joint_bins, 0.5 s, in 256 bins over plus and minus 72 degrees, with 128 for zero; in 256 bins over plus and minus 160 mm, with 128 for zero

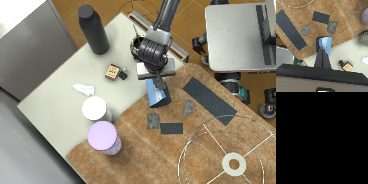R joints -3 64 48 81 130 -59 -33, 508 310 106, -4 0 -100, 100 9 -4, 2. Torso joints 231. Camera 493 739 1209, 8 -34 -94, -100 0 -9

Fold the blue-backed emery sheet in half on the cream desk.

126 125 123 137 121 139 139 9 128
